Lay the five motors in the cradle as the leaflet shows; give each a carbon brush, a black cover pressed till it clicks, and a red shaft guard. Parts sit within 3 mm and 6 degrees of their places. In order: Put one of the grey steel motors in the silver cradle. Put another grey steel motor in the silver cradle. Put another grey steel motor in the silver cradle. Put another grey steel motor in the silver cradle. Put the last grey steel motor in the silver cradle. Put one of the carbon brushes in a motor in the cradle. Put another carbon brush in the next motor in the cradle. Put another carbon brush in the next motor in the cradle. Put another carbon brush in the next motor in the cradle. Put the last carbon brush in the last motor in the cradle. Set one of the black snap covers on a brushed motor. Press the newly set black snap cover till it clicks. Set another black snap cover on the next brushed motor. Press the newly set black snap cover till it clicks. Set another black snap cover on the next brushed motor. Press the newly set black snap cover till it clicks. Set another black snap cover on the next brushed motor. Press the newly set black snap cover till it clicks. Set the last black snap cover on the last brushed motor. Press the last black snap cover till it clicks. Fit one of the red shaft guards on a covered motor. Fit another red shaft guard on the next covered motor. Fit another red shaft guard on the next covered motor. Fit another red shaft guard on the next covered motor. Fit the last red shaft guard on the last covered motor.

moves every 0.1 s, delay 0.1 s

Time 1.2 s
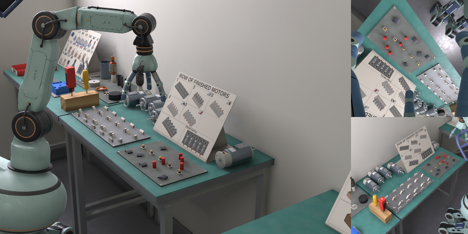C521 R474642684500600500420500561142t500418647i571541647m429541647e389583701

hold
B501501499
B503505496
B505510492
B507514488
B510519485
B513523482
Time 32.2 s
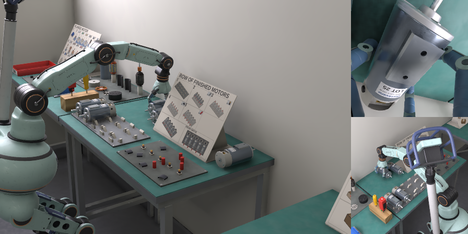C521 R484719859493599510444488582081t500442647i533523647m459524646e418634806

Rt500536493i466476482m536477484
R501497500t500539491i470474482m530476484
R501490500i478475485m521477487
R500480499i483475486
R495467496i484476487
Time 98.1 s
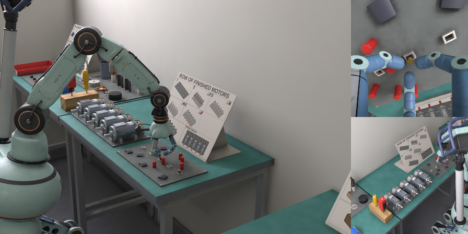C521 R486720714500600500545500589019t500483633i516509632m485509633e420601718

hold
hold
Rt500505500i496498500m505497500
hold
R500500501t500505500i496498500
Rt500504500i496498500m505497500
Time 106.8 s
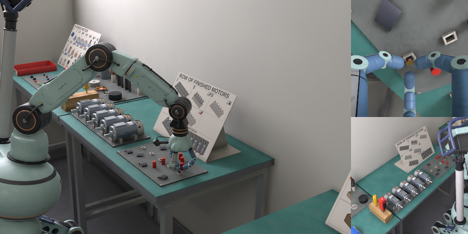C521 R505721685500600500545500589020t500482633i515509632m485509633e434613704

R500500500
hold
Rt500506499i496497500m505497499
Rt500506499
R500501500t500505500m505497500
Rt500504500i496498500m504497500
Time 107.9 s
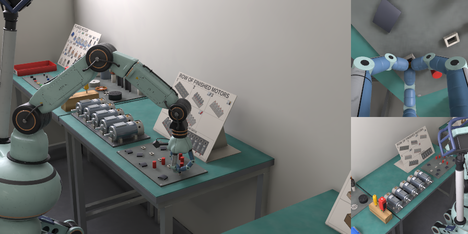C521 R505721685500600500545500589006t500489633i510505632m491505633e433613704

R500493500i497499498m503498497
R499486502t500502498i498499499
R493482513
R487482526
R482484538
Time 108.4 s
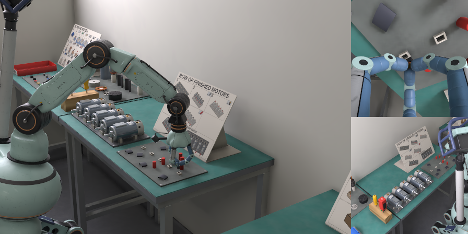C521 R503714691500600500545500589006t500489632i510505632m491505633e429608707

R479487545
R477488548500500500500
R477489548m503497497
R477491548m503497498
R477492549
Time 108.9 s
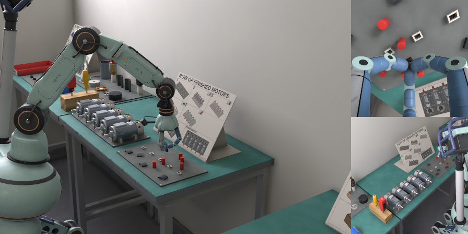C521 R490708716501600499545500589006t500489632i510505632m491505632e416598718

R477492548t500503498i498498498m503497497
R477492548m504497497
R477493548
R477493549
R477493549
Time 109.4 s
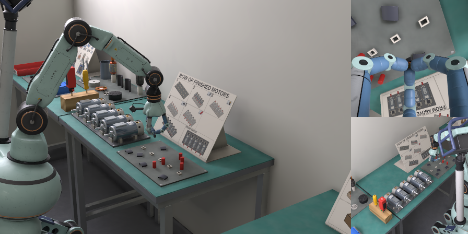C521 R477704743501600499545500589006t500489632i510505632m491505633e406593726

R477494548
R477495549500501500500
R477494548
R478494547t500502499i499499500m502497498
R480496544t500503498i499498499
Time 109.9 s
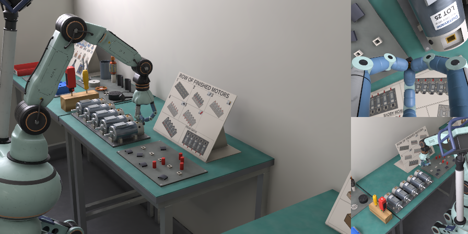C521 R465701769502600499546500589006t500489632i510505632m491505633e400591732

R483498537i498498499m503497497
R487499528
R493499515t500502498i499499499m502498498
R498499504
hold
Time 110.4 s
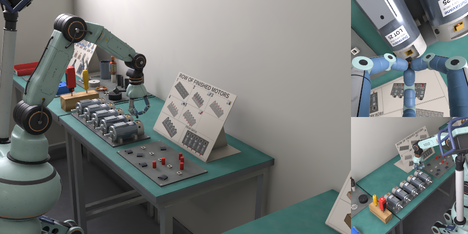C521 R459700781501600499546500589006t500489632i510505632m491505632e399592736

R500500500501500500500
hold
hold
R501506499504500503500
R502512498506499505500
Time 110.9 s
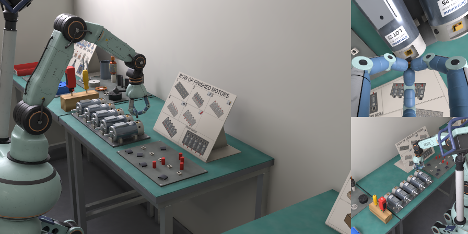C521 R459701782500600502546498589006t500489632i510505632m491505632e400592736

R502512498504499503500
R501510499502500501500
R500507500
R500506500
R500506500
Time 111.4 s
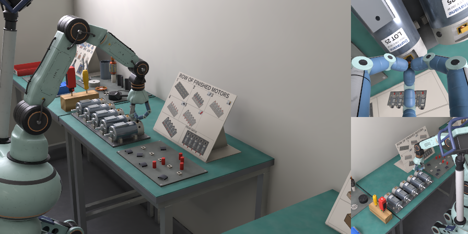C521 R459706781497600506546496589006t500489632i510505632m491505632e403594736

R500506500
hold
hold
hold
Rt500501499m501499499
R500499500t500500499i499500500m501500500
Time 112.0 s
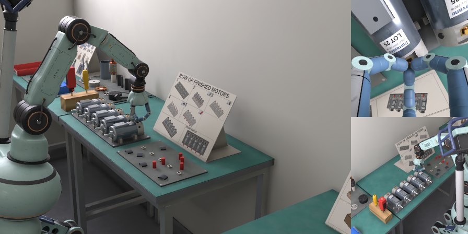C521 R459707781497600506546496589006t500489632i510505632m491505632e403594737

R500498500t500498500i502501500m498501500
R500498500t500495500i504502500m496502500
R500498500t500489501i509506500m490506500
R501496499t500482501i516510500m483510500
R505492493
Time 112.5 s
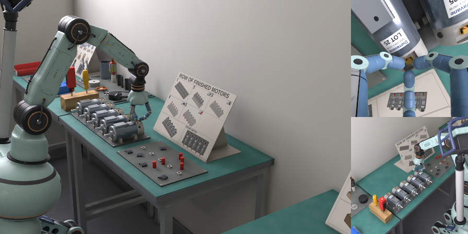C521 R459706781497600506546496589026t500478632i518510632m483510632e403594736

R511489486499499500500
R519495477499499499500
R526504469498499499500
R530510465498498499500
R531513464498498499500
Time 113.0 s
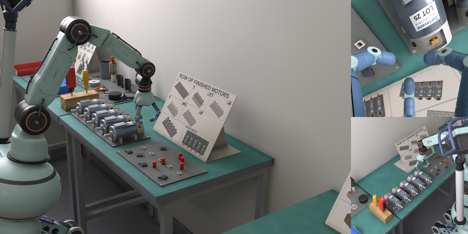C521 R470706768497600504544498590047t500469632i527515632m473515632e407595733

R531514464498498498500
R530514464
R528513466498499498500
R526512468498499498500
R522509474498499499500
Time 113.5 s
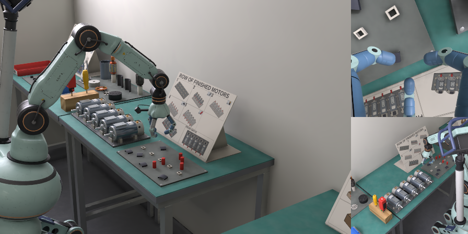C521 R487713749500600501541499591047t500469632i527516632m473515632e417601730

R516506481
R509503490499499499500
hold
R500500500
hold
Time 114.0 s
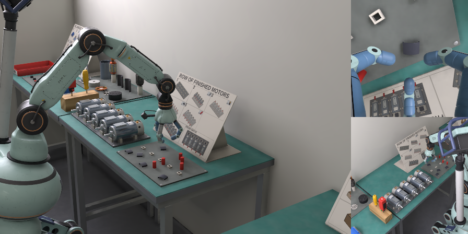C521 R491714743500600500540500592047t500469632i527516632m473515632e420603728

R500502500
R501511502500499500500
R501521503
R501524502500499500500
R500520501
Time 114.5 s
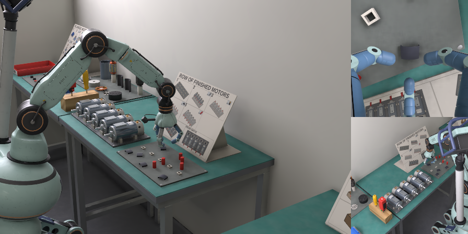C521 R491722744500600500539500592047t500469632i527516632m473515632e424606729

R500511500
hold
hold
hold
Rt500511500i490495500m510495500
hold
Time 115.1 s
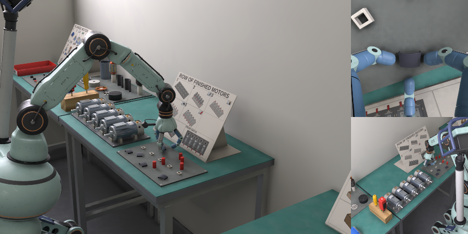C521 R491725744500600500539500592044t500471633i526515632m474515632e425607730

Rt500506500i491495500
Rt500498500i500499500
Rt500501498i498497498m501500499
Rt500504497i496496497m502499498
R500496500
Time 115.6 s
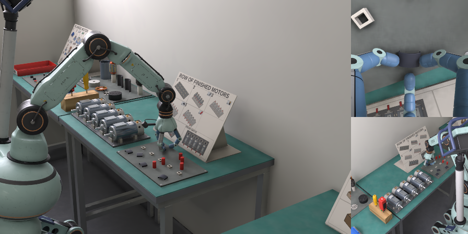C521 R492725744500600500539500592031t500475633i521513633m483510631e425607730

R500489501t500505498i495496497m502498498
R497481506500499500500i496495497m502499499
R490475514500497500500i496494497
R483472524500496500500
R476474534500496500500
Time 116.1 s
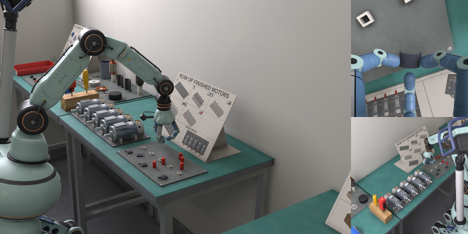C521 R487714750500600500535500593028t500476633i520514633m485509630e418602731

R473478540500495501500
R471482543500495501500
R470486544500495501500
R470487544500495501500
R469489544500495501500
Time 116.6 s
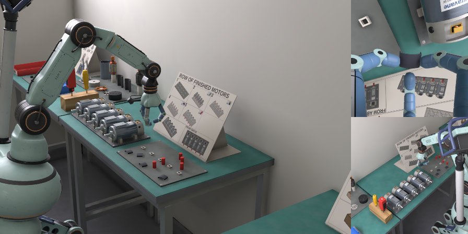C521 R471704773500600499527501596028t500476633i520514633m485509630e407596736

R470490544501495500500
R470492545501495500500
R469493545500495501500
R469493546500495501500i497493497
R469494545501495501500
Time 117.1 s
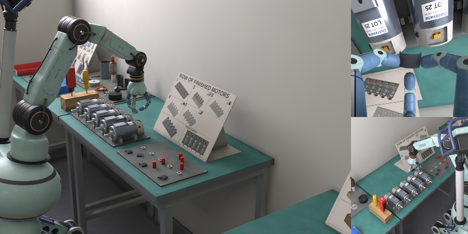C521 R455700798500600499518501598028t500476633i520514633m485509630e401596743

R469495545501496501500
R469496546501496500500
R470497545500495500500
R470498544500495501500
R469498545501495501500
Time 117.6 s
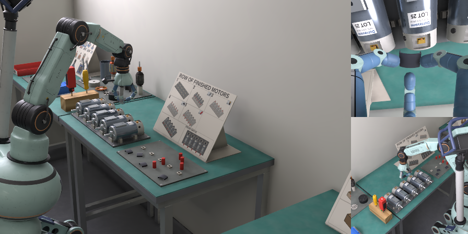C521 R438698822500600499509501600029t500476633i521514633m485509630e398600754

R469498545501495501500
R469499545501495500500
R469501545500495500500
R469503545500495500500
R471504543501495501500
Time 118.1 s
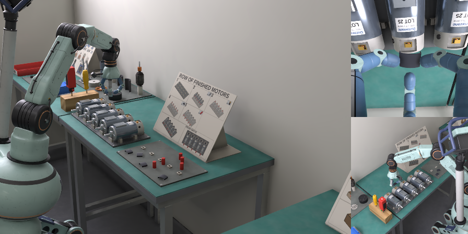C521 R420698847500600498499502600029t500476633i521514633m485509630e393609769

R474505539501496501500
R480506531501497500500
R486506520501498500500
R494503508
hold
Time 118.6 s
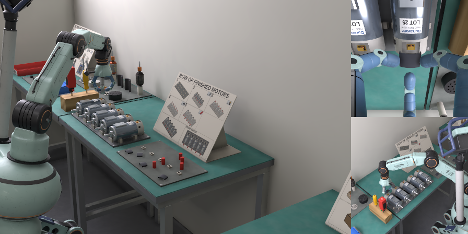C521 R411700861499600499494501600029t500476633i521514633m485509630e389619779

hold
hold
hold
R500507500500498499500
R499515499501497498500
R499516499
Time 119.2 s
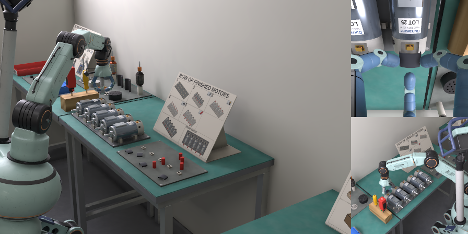C521 R411702861500600500493500600029t500476633i521514633m485509630e389618779

R500513500500499499500
R500511500
R500508500
R500505500
hold
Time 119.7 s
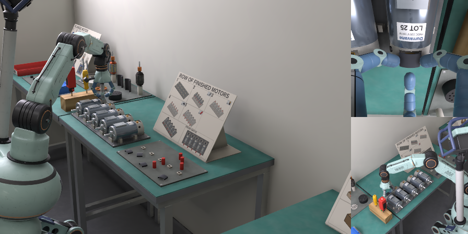C521 R411708861502600500491500600029t500476633i521513633m485509630e389620780

R500501500
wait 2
Rt500502499i498496498
R500499500t500499500i499500500
R499497499t500498500i502501500m498501500
R498496499t500496500i504502500m496502500
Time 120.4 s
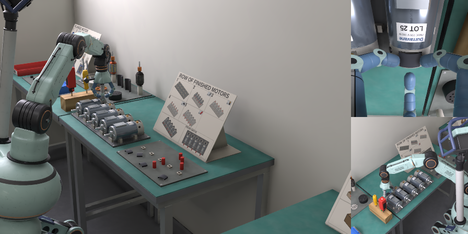C521 R411708861502600500491500600029t500475633i521513633m485509630e389619780

R497495498500500501500t500496500m495503500
R496495497t500498500i502500500m494503502
R496496497m494503502
R496497498
R498499499
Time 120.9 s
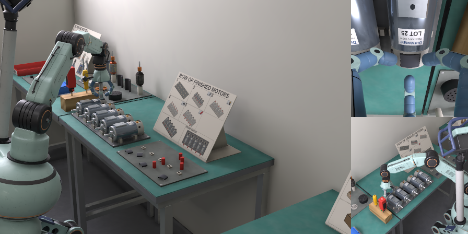C521 R409706859501600500491500600039t500471633i525514633m477513631e389617778

Rm498501501
hold
hold
R500501500500500501500t500513500i489494500m510494501
hold
R500501500t500508500i492495500m507496500
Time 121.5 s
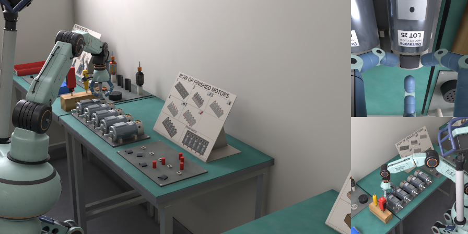C521 R408706859500600500491500600025t500481633i518511634m482510633e389617779

R500502500t500503497i494496495m506497495
Rt500501499i498499499m502499499
R500502500t500501500
Rt500500499i497498499m503498499
R500502500t500508495i487492492m512493492
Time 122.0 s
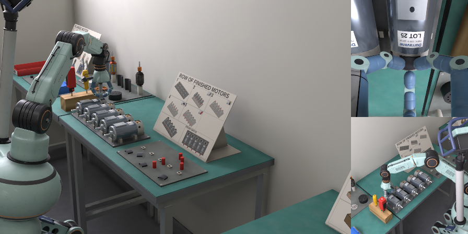C521 R408707859500600500491500600015t500484632i513508632m487508632e389618779

R500503500t500503499i496498498m504498498
R500505500t500507497i492496495m508495495
R500506500t500496504i507504505m494504505
R500508500
R500510500t500494505i507504505
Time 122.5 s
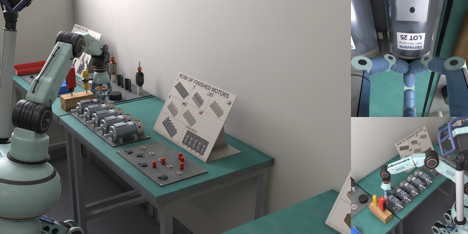C521 R408709859500600500491500600003t500489629i507504628m492504628e389618779

R500512500t500493505i508505505m493504505
R500512500t500492506i508505506m493504506
R500513500t500491507i509506507m492505507
Rt500490508i510506508m490506508
Rt500489509i510507509m489507509
Rt500488510i511507509m488507510
Rt500487510i512508509m487508510
R500513500t500480510i518512509m481512510
R500507500t500466507i530519506m469519507
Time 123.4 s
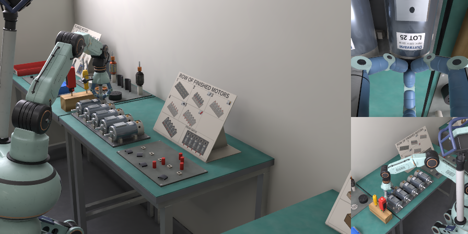C521 R408709859500600501491499600007t500488630i511506630m491505629e389618779

R500500499t500463507i532520506m467520506
R500496500t500474502i526515501m476514502
R501488499t500502497i503501498m499500497
R504485489t500514496i490493497m510494497
R508485479t500515498i486491498m512493498
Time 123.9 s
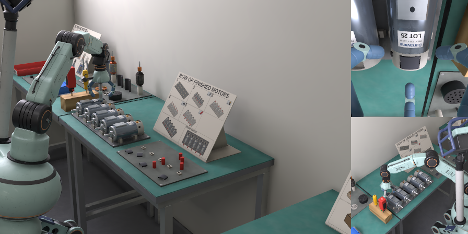C521 R409705858500600500491500600074t500456636i540524635m463522634e389615777

R514488466500501500500t500508499i490493498
R518493455t500504499
R520496450500501500500t500502499m502499499
R520497449499501500500
R520498449499501500500t500499501i499500500
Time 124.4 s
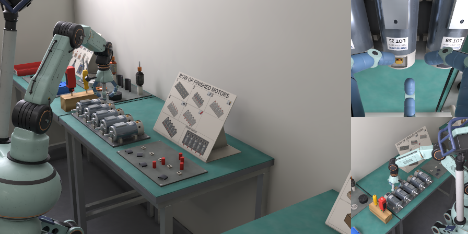C521 R418701837500600501493499600048t500469633i528516632m472516633e392601759

R520499450499501500500t500499501
R521500449499502500500t500500499
R521501449
R520501449
R520501449499501500500
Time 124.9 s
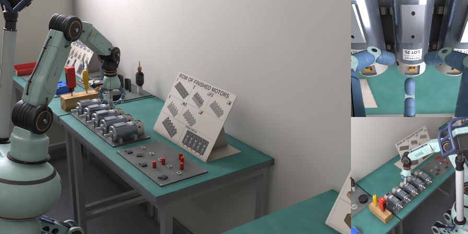C521 R429701809500600501495499600047t500468632i527516632m473516632e392591742

R520502450
R521502450499501499500
R521503450499502499500
R521503449
R521503449499501500500
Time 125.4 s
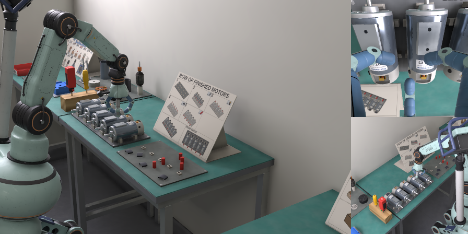C521 R440702781500600501497499600047t500468632i527516632m473516632e390587730

R520504449499501500500
R520505450499501500500
R521505450
R522505449499501499500
R521506450499502499500
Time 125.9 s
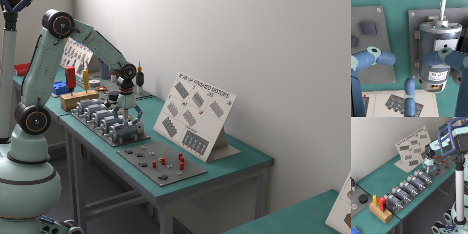C521 R452704753499600501499499600047t500468632i527516632m473516632e391586724

R521507449
R521508450499501500500
R521509450
R521510450499501499500
R520512452
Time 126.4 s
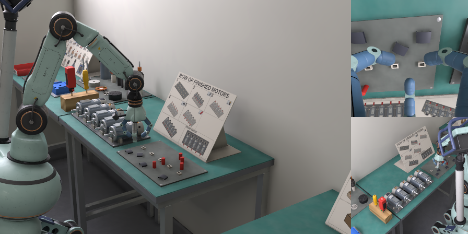C521 R463708726500600501501499600047t500468632i527516632m473516632e399588720

R520514454499501500500
R516514464499501500500
R512513473499501499500
R507508485
hold
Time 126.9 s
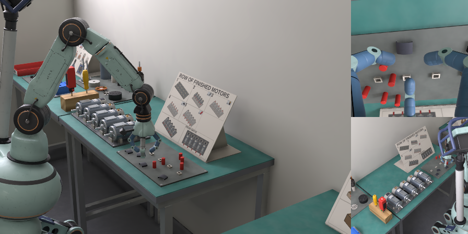C521 R471715706500600501503499600047t500468632i527516632m473516632e409592715

hold
hold
R500511501
R500521502499499500500
R500523501
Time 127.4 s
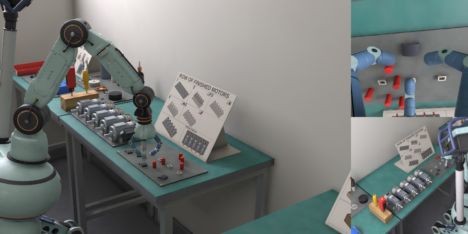C521 R471718705500600500503500600047t500468632i527516632m473516632e411594716

R500519500500499500500
R500511500
hold
hold
hold
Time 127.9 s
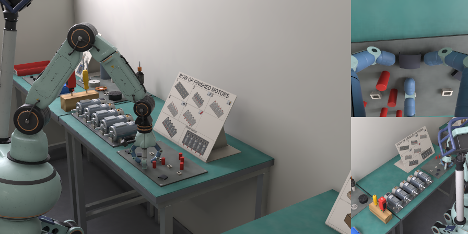C521 R471725706500600500502500600047t500468632i527516632m473516632e415596715

Rt500511500i490494500m510494500
R499499500
hold
Rt500499500i500499500
Rt500501498i497497497m501499499
Rt500503497i495495496m502499498
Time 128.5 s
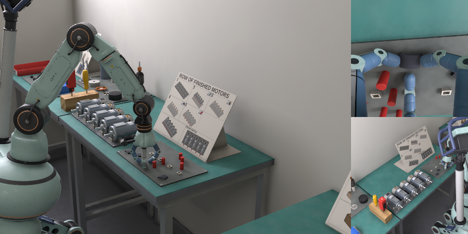C521 R471725706500600500502500600031t500475633i521513634m482511632e414596715

R500497500
R499490501t500505498m502499498
R496484510
R492481523i496494497
R488480536m501499500
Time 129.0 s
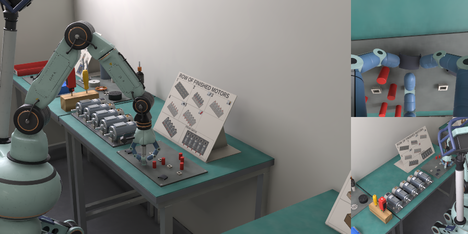C521 R470720709500600500502500600029t500475633i520514633m484509630e409593717

R485480544500499501500
R483481549
R482483550
R483483550501499500500
R482484551
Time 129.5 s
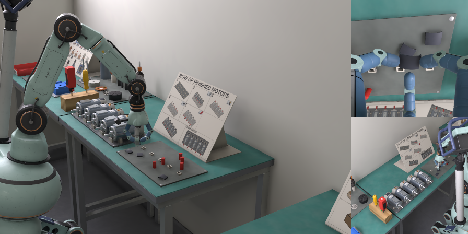C521 R461709734500600499501501600028t500475633i520514633m485509630e396588723

R482485551501499501500
R482486552501499501500
R483486552
R483487551501499501500i497493498
R483488552
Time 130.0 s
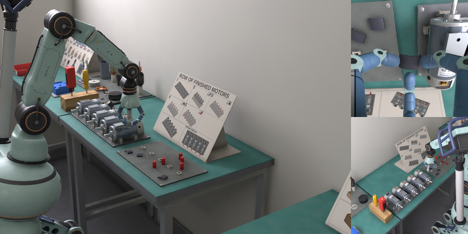C521 R451701761500600499499501600028t500475633i520514633m485509630e391586727

R482489551501499501500
R482490551
R482491552501499501500
R482492553
R483493553501499500500
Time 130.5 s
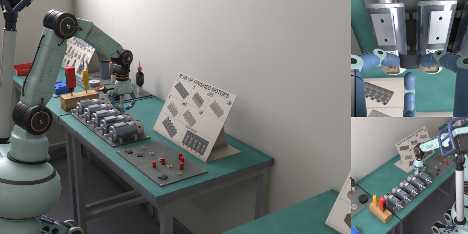C521 R441696789500600499497501600029t500475633i521513634m485509630e392589735

R482494553
R482496553500499501500
R482498553
R482501552501499501500
R482504552
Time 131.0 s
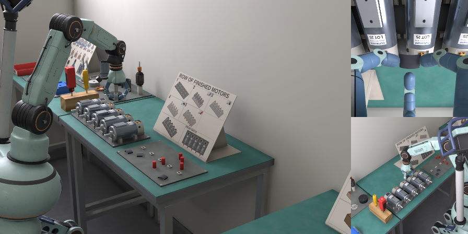C521 R431693818500600498496502600029t500475633i521513634m485509630e394596751

R483509550501499500500
R486514541
R490517531501499500500
R494513519
R497506508
